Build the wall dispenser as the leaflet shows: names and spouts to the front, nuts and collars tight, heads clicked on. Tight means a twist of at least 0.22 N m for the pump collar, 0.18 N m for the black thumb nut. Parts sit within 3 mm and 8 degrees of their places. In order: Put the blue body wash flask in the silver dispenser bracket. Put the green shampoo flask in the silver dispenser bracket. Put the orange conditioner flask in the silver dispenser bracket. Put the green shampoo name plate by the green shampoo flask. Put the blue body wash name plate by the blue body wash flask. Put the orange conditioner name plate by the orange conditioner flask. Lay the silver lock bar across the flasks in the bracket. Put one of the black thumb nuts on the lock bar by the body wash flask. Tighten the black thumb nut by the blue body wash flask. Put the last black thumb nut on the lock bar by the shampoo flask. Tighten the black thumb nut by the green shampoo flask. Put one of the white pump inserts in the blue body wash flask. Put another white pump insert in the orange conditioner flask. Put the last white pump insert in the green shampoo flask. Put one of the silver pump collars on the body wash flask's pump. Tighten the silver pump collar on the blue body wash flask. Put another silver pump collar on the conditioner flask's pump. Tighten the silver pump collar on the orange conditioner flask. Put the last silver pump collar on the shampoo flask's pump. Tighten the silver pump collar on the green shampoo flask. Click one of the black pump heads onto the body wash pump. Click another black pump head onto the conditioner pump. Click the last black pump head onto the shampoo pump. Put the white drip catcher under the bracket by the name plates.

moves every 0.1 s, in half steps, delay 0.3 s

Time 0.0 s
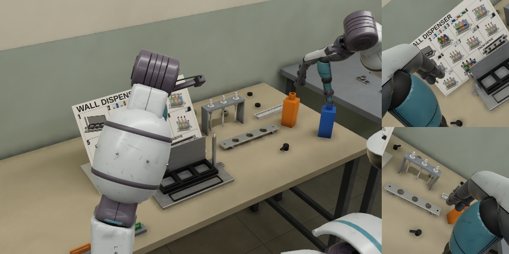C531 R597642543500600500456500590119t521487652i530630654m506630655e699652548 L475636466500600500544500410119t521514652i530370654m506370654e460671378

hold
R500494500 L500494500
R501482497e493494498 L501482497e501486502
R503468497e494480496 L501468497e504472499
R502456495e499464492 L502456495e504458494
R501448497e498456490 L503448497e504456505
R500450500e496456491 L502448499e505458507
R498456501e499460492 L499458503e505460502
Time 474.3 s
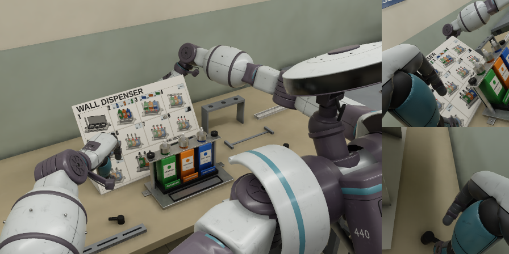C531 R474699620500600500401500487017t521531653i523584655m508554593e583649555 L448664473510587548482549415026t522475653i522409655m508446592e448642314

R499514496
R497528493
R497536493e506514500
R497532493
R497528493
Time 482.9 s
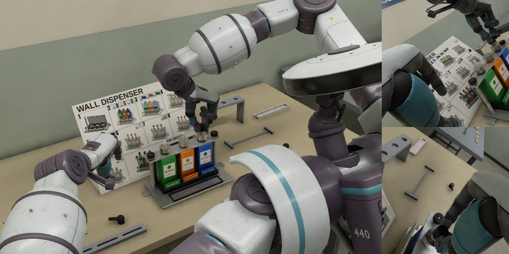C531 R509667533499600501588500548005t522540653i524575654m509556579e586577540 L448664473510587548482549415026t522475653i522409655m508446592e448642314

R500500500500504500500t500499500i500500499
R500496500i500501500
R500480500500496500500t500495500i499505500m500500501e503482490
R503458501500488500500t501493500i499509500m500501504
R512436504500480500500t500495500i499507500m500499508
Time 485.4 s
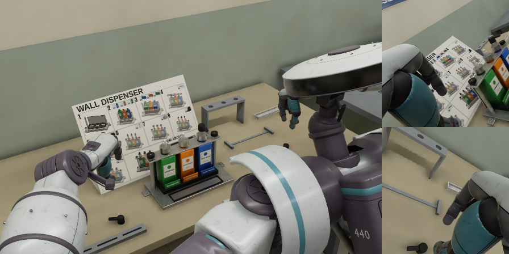C531 R589689567501600500462500592018t521531653i523585655m509554593e713622527 L448664473510587549482550415026t522475653i522409655m508446592e448643314

hold
R500500500500500500500
hold
R500502500
R492512497
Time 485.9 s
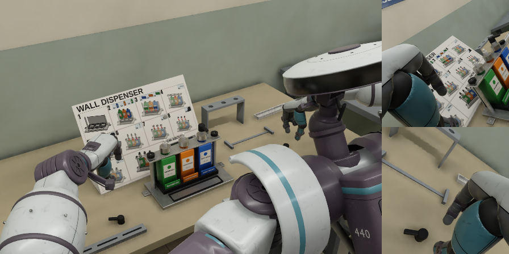C531 R592699569500600501455500589018t521531653i523585655m509554593e716626525 L448664473510587548482550415026t522475653i522409655m508446592e448642314

R484526491498500501500
R479536489
R479538491
R485534493
R492528495501500502500
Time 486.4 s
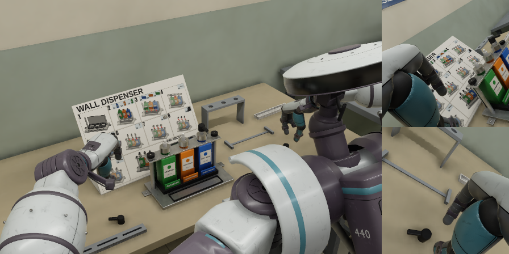C531 R590702568500600500455500589018t521531653i523585655m509554593e713627528 L448664473510587548482549415026t522475653i522409655m508446592e448642314

R496518495
hold
hold
hold
Rt500504500i500497500
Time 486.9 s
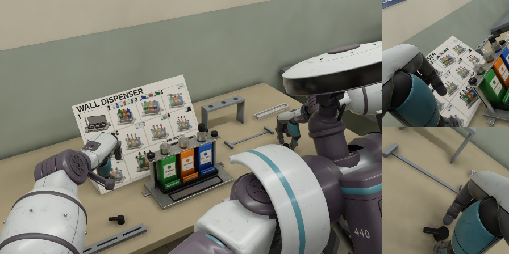C531 R587709566500600500455500589018t521531653i523585655m509554593e711628531 L448664473510587548482549415026t522475653i522409655m508446592e448642314

Ri500496500
Rt500504500
Rt500504500i501496500
Ri501496500
Rt500503500i501496500
Rt500503500i500496500
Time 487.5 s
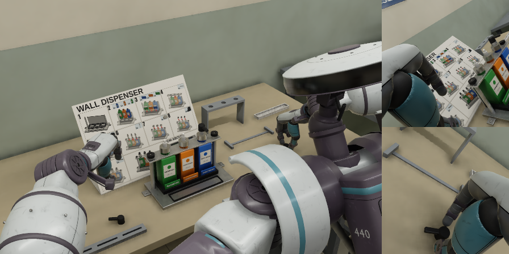C531 R587709566500600500455500589012t521535653i523582655m509554593e711628530 L448664473510587548482549415026t522475653i522409655m508446592e448642314

Rt500504500i500496500
Rt500504499i500496499m500500499
Rt501510497i502490497m500500496
Rt502516495i503484495
Ri502485495m500500496
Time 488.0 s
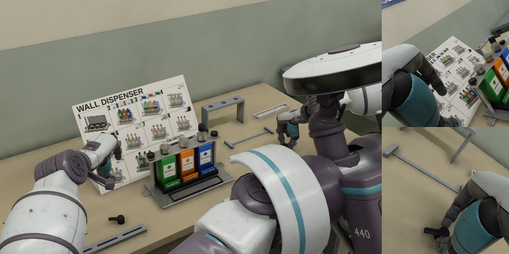C531 R587709566500600500455500589006t521539653i523577655m509554592e711628530 L448664473510587548482549415026t522475653i522409655m508446592e448642314

Rt501517495i502483495m500500496
R500492500m500500496
R500482500m500500496
R500476500m500500496
R500478500
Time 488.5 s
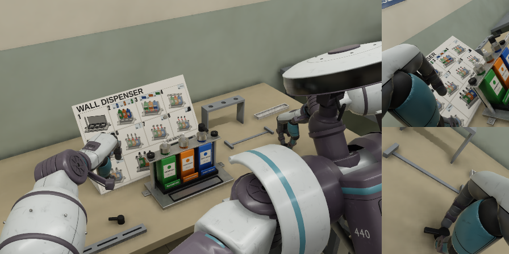C531 R587708566500600500455500589005t521540653i524576655m509554586e711628530 L448664473510587548482549415026t522475653i522409655m508446592e448642314

R498486501t502517495m500500496e500488500 Le498500501
hold
hold
R502502499m500501498
hold
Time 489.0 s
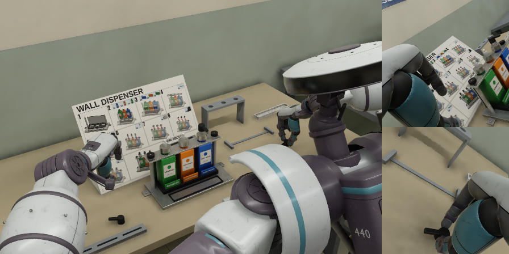C531 R587704566500600500455500589005t521540653i524576655m509555580e711626530 L448664473510587548482550415026t522475653i522409655m508446592e448642314

hold
R490482495500494500500
R477462491500488500500
R463440486500480500500
R452424482499474498500e476462516
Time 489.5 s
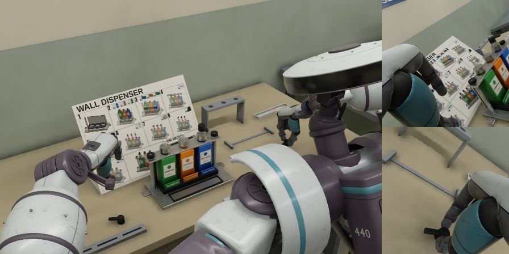C531 R586702566500600500452500588005t521540653i524576655m509556578e711626530 L448664473510587548482549415026t522475653i522409655m508446592e448642314

R444410476497470499500e475462518
R437400475498468501500e472472521
R434396474498466501500e464466524
R434398474498466501500e459466526
R431400471498466501500e454472530 Le500496500
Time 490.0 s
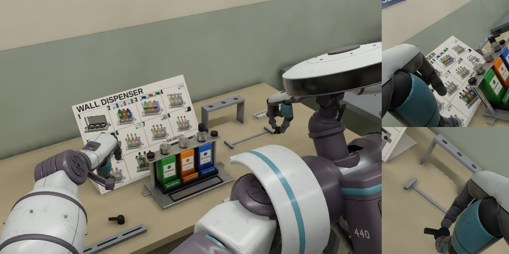C531 R574682561500600500434500575005t521540653i524576655m509556578e705618534 L448664473510587548482549415026t522475653i522409655m508446592e448643314

R427404470498464501500e444464532
R416418466498462501500e428454536
R403436460498462501500e415456541
R392460453498464501500e403460543
R387482451498464501500e395472544
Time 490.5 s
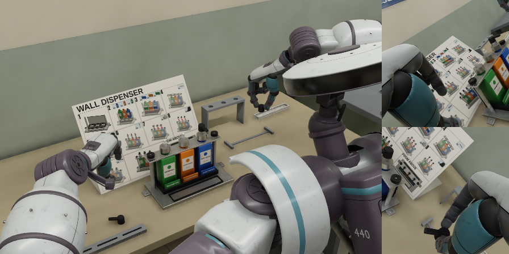C531 R552654551500600500411500546005t521540653i524576655m509556578e691608542 L448664473510587548482549415026t522475653i522409655m508446592e448642314

R383494452498464501500e386480543
R383500452498466501500e383488540
R385502450499466503500e382494534
R385504450499466503500e383502530
R385506452499466503500e381506524
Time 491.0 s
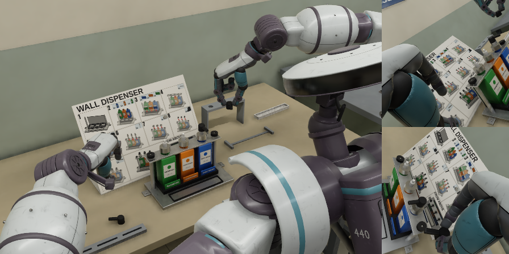C531 R524650540501600500402501518005t521540653i524576655m509556578e661600554 L448664473510587548482549415026t522475653i522409655m508446592e448642314

R390512454499466503500e383514519
R416530464499470503500e408530516
R446548476499474503500e437540513
R477552490499484503500
R495542498
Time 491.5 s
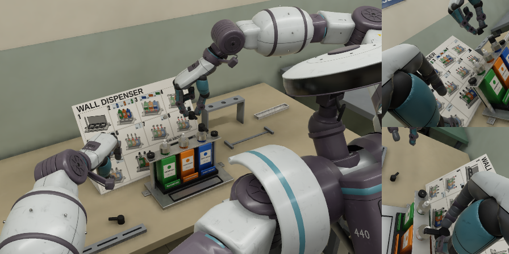C531 R496653528501600500401501487005t521540653i524576655m509556578e630602559 L448664473510587548482549415026t522475653i522409655m508446592e448642314

R502524499
R502508499500500500500
hold
hold
R500506500500504500500
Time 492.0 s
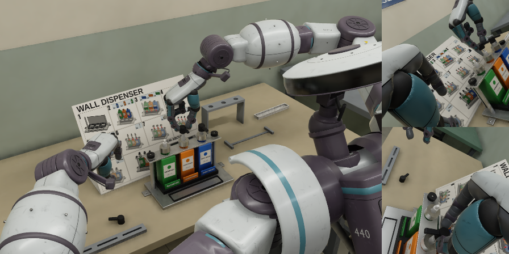C531 R493662526500600500402500480005t521540653i524576655m509556578e626608561 L448664473510587548482549415026t522475653i522409655m508446592e448642314

R501510497501506502500
R501512497
R501514497
R500518500
R500520500t504516495
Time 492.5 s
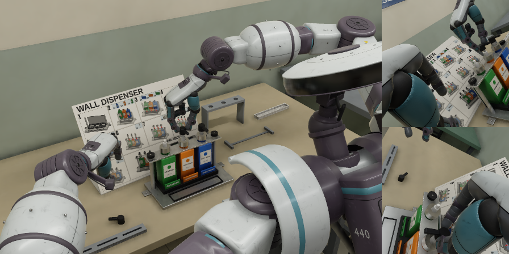C531 R493663526500600500402500482005t521540653i524576655m509556578e627608561 L448664473510587548482550415026t522475653i522409655m508446592e448642314

hold
Rt504513496i502486495
Rt503512497i502488496
Rt503514496i502487496
Rt503518495i502485495
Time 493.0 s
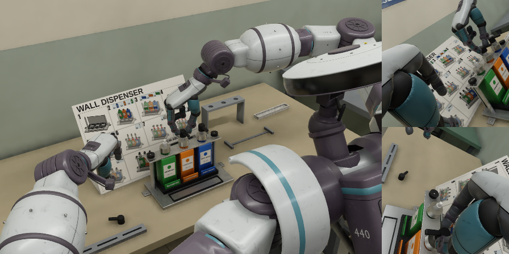C531 R493665526500600500402500482006t521540653i524576655m509556578e627609561 L448664473510587548482549415026t522475653i522409655m508446592e448642314

R500500500
R500498500
Rt503515496i502488496
Rt502510498i501493498
Rt502508498i501495498
hold
Rt502506499i501495499 L500504500498500501500t499497500i500502500
Rt500502500i500498500 L496518501493502503500t499494500i500505500
Rt500499500i500499500 L493534503484502504500t500495500
Ri499500500 L489556506472504506500i500503500
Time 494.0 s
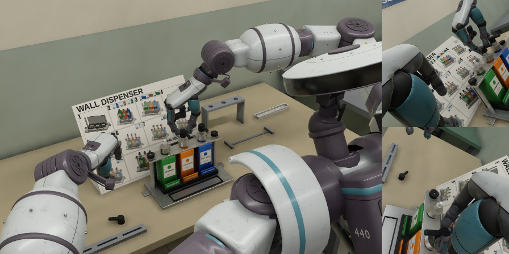C531 R493665526500600500402500482007t521539653i524576654m509556578e627609561 L448664473510587548482549415026t522474653i522410655m508446592e448642314

Rt500499500i500501500 L486574508465504509500t501492498i501508498m500500498
L482592509457506512500t500498500i500502500m500499500e448478560
Rt500497500i500503500e499494498 L482600509454506513500t500494499i501506499m500500499e442488573
Rt500493500i499507500m500499503 L484592508461506510500t499504501i499498501m500500502e450496570
R500496500t500495500i499506500m500500507 L487578505471504507500
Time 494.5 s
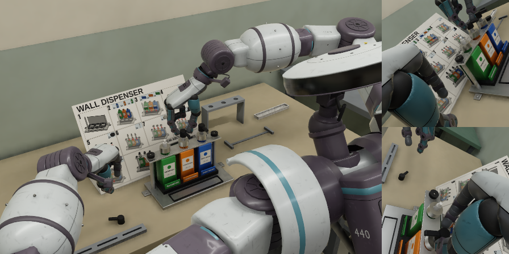C531 R493665526500600500402500482010t521537654i524578655m509556578e627609561 L445682473505597523475524406013t522465653i523418654m508446591e438636324

R500482500m500500507 L494558502482502505500
R505464502m500500508 L498538501493502503500i500499500
R521452511500502504500m500501505 L499518498
R541450523499504509500m500500503e561494496
R569458540499506515500m500500503e600508494
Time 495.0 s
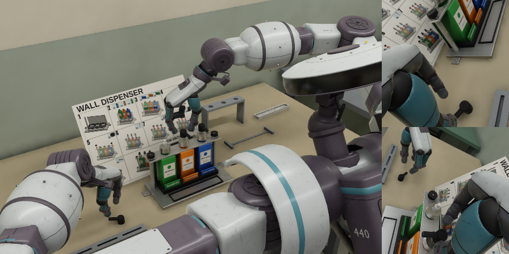C531 R493661526500600500402500482018t521531654i523584655m509555586e627607561 L442701473501600500471500404018t521469653i523416655m508446593e430635337

R591468553500506522500e635528489
R602478560498508524500e651542481
R604486561497508525500m500500502e649552471
R602500560496508523500e646556462
R599512559496508523500e636560453 L500502500
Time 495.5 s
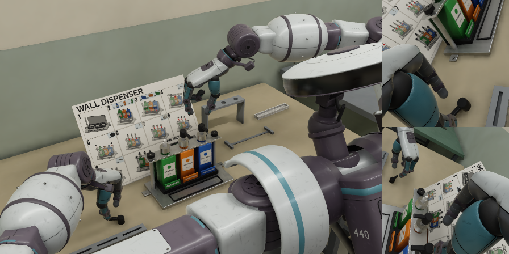C531 R511651537484599500402484488018t521531654i523584655m509555591e656611558 L442701473501600500471500404018t521469654i523416655m508446593e430635336

R598528555496506523500e628568443
R595540554496506523500e616566439
R582540548497506520500
R566540539497504516500
R547530527498504511500
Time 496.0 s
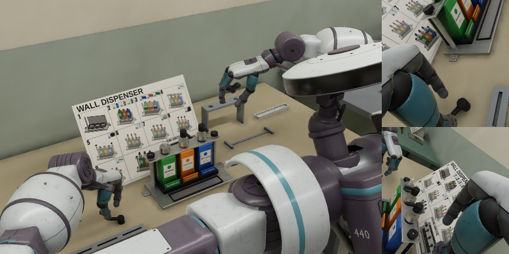C531 R537655552462592500408462495018t521531654i523584655m509555593e693628545 L442701473500600500471501404018t521469654i523416655m508446593e430635336

R531520518497502508500
R514510510
R505504502500500500500
R500502500
hold
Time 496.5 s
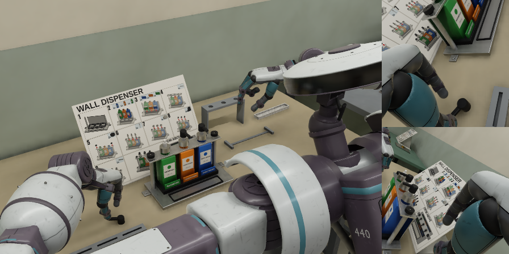C531 R549661559452588499412452499018t521531654i523584655m509555593e705636536 L442702473500600500471500404018t521469654i523416655m508446593e430635337

L502502499
L510512503
L517524504499498503500
L519534504
L516536503
L511530502
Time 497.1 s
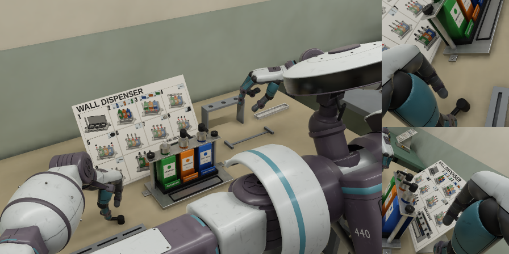C531 R549662559452588500412452499018t521531654i523584655m509555593e705636536 L443703473500600500471500404018t521469654i523416655m508446593e429635337

L508524499
L504514499
L502506499
hold
hold
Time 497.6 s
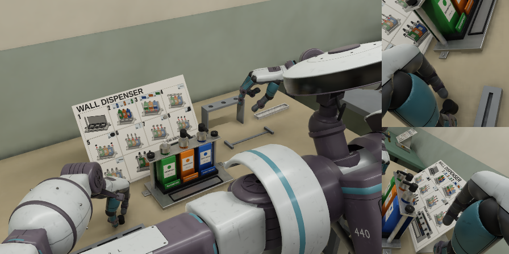C531 R549662559453588499412453499018t521531654i523584655m509555593e705636536 L446711474499600500472499404018t521469654i523416655m508446593e428635339

Lt500497500i500502500
Lt500493500i500505500
hold
Lt500494500i500505500
Lt500495500i500505500
Lt500495500i500505500
